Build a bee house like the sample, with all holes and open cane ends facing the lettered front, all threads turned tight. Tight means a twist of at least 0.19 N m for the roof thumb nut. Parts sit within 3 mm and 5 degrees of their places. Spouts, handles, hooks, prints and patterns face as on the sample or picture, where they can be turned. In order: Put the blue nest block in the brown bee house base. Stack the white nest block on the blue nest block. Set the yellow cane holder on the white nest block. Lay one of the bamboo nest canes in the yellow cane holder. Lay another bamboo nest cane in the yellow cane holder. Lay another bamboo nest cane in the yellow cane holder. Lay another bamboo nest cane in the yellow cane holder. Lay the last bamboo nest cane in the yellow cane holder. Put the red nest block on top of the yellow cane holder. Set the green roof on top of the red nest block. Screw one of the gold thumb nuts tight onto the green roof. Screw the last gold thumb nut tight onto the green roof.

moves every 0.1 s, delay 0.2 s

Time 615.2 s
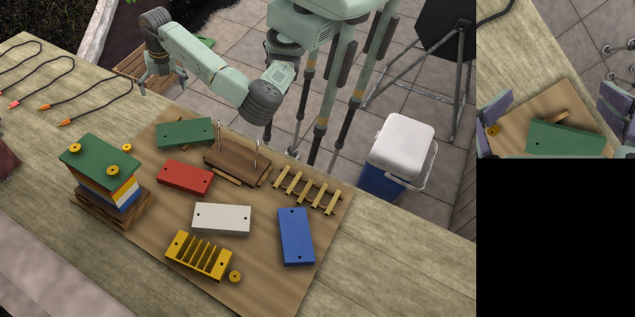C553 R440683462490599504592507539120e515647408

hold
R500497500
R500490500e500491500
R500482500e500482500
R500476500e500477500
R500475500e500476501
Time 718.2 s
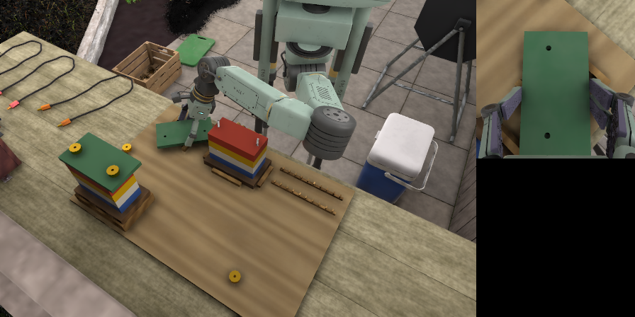C553 R460696428460591492482500598097e550634370

R500495500500501500500
R500489501
R500478502500502499500
R501467504500503499500
R502457505500505499500
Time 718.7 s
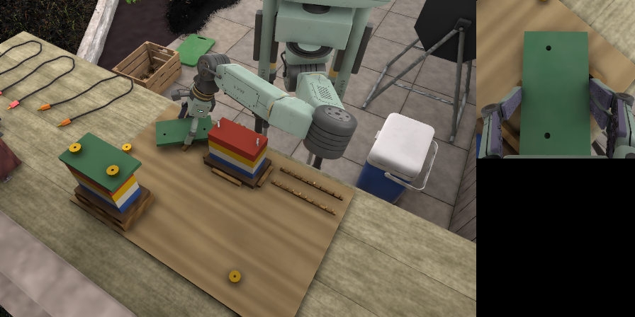C553 R460693428460591493483500598097e551633370

R505453505500506499500
R511452503500508499500
R518455499500510499500e516501500
R526462492500510499500e523510498
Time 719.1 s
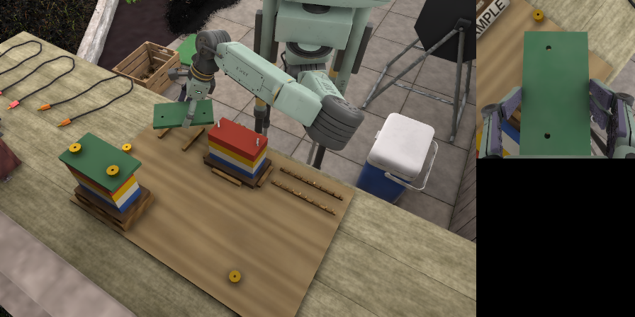C553 R462675430461592496491500600097e552628372

R534467486500511499500e531517497
R540475482499511499500e537522497
R543481478499511499500e538529497
R543486474500512499500
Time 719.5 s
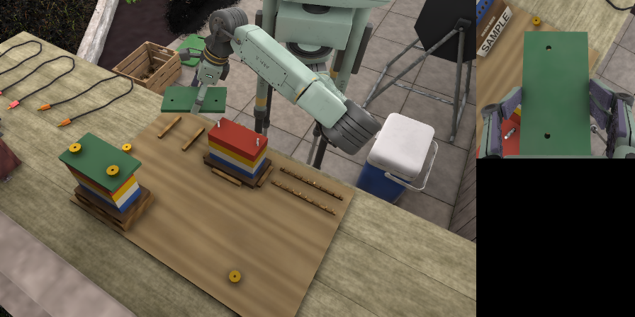C553 R474659427461592502506501600097e562631372

R542491471500514499500
R539497469500517499500e542529508
R536503466501519500500e550522516
R528508468501519501500e545516518
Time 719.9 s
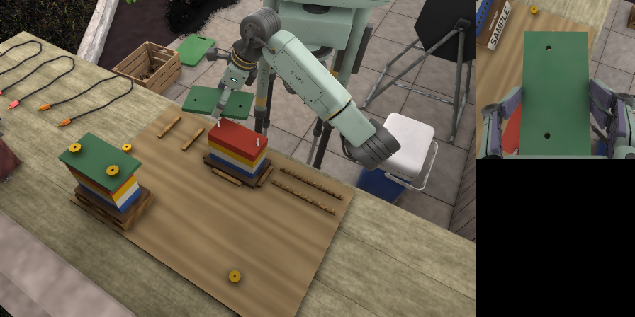C553 R492654416462592509525501597097e577645371

R521511472501517501500e534514515
R513510480500513501500e521507511
R507507488500507501500e511503507
R502504495500503500500e505500503
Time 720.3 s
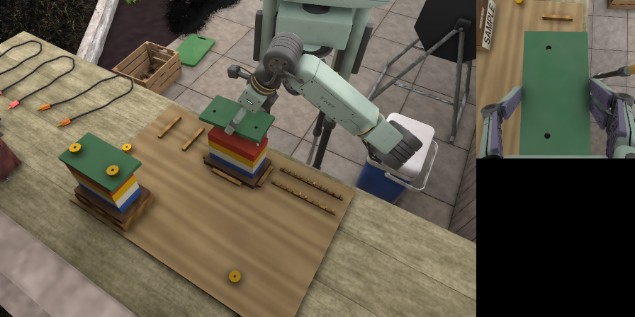C553 R503657403465591520550500587097e595653378

hold
hold
hold
hold
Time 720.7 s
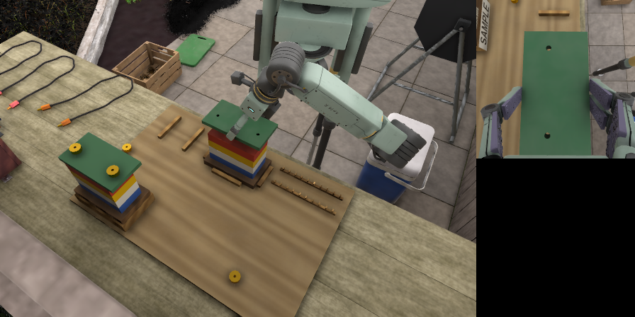C553 R504659401466591522554500584097e599654379

R500501500
R500504501
R501507501
R501508500
R500507499
R500506500
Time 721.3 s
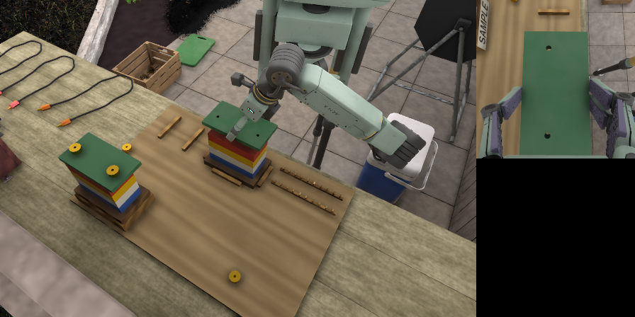C553 R504660401466591522554500584097e599656379

hold
R500501500
hold
hold
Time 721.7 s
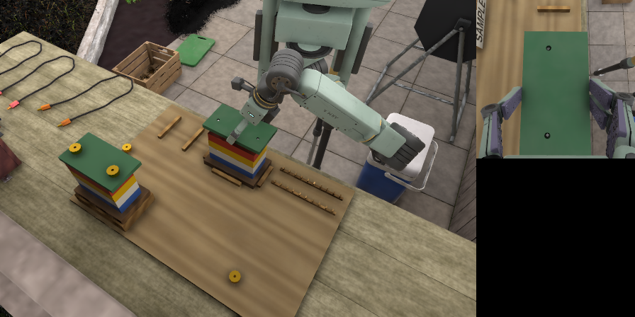C553 R504663401466591522554500584097e599657380

hold
R501500500
R501501500
R500503500
R500505500
R500506500
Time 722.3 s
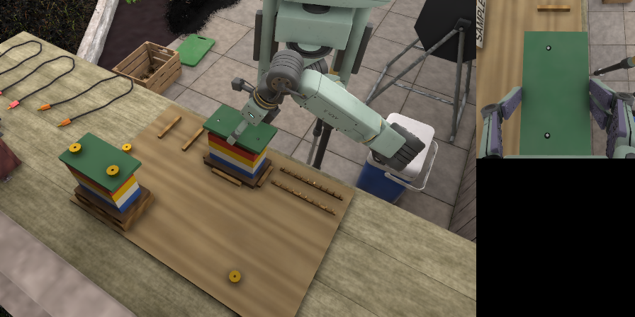C553 R504663401466591522554500584097e600658380

R500506500500499500500
R500504500
R500502500
R500501500
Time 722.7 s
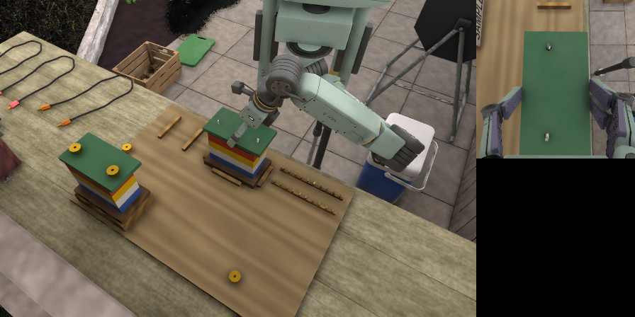C553 R504666401466591522553500585097e600659380

hold
hold
R500500500500500500515
hold
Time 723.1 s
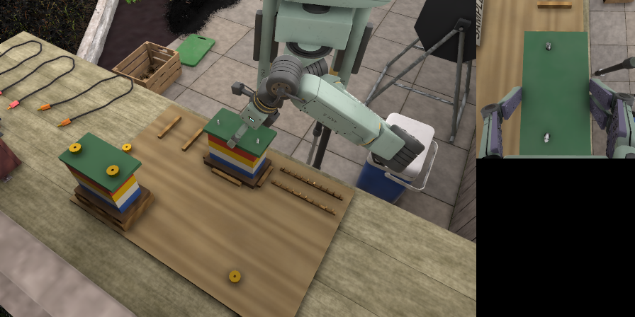C553 R504666401465591522553500585097e600660380

hold
hold
hold
hold
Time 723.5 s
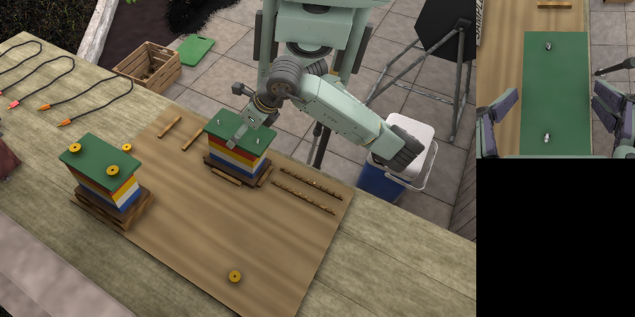C553 R504666401465591522553500585112e601660380

R500498500
R500495500
R500490500
R500485500
R500484500
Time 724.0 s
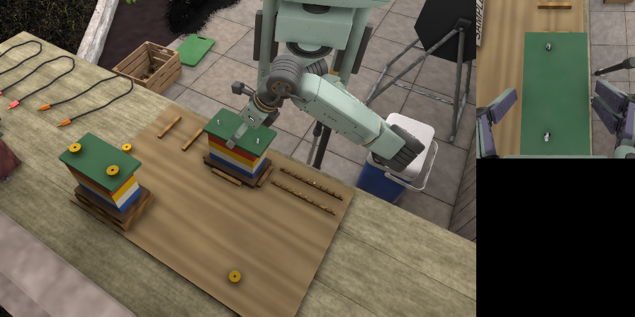C553 R504666401465591522553500585112e600659380

R500488500
R500493500
hold
hold
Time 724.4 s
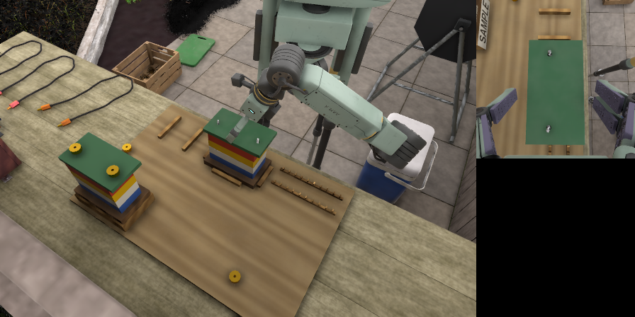C553 R504660401465591522553500585112e599655380

hold
R496499500500498499460
R489497500501495497460
R478495500502489494460
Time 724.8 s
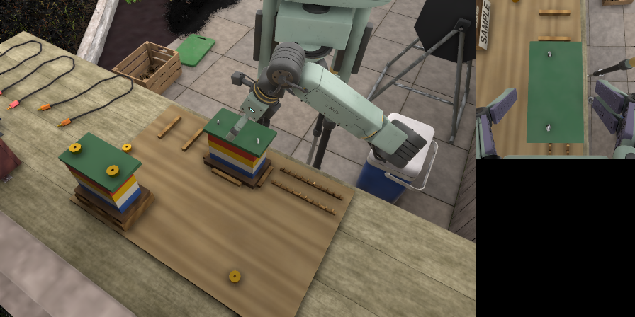C553 R504659401465591522553500585112e599655380

R467493500503483492460
R457493501503478490460
R451494501503475489460
R448499502502474490467
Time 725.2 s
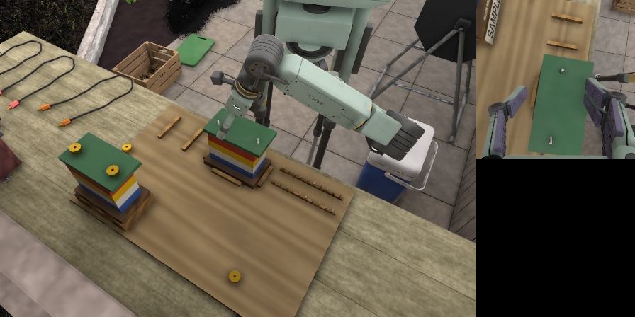C553 R493657401471594519535493593084e592644377

R448504503502474491500e443475493
R449513505501476492500e438499486
R452521506501479494500e442505489
R455527508501481495500e448509492
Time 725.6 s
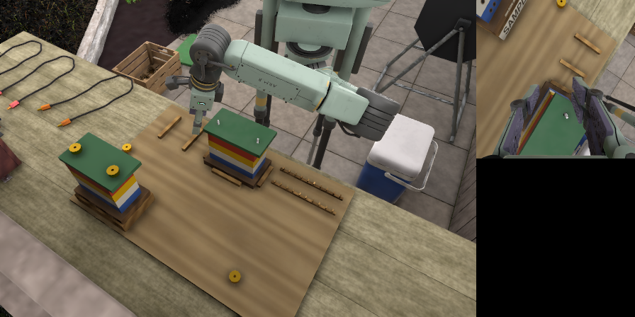C553 R472657402480597513498486599047e571626376

R456529510501481496500e451508496
R456531510501480495500e452504501
R457529509500479495500e450509503
R454526510499477495500e446510506
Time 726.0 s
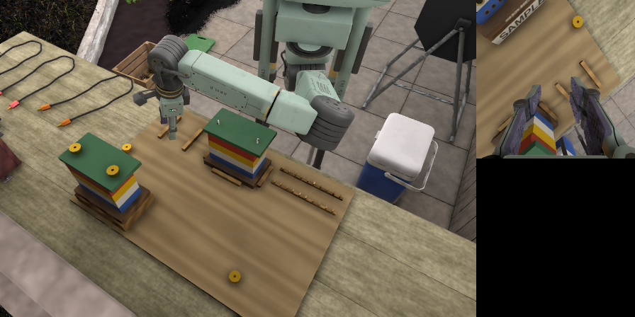C553 R453668406485598509469486594046e548628372

R453524510499475494500
R451523510499472494500
R453521509498472494500
R458520508498475495500
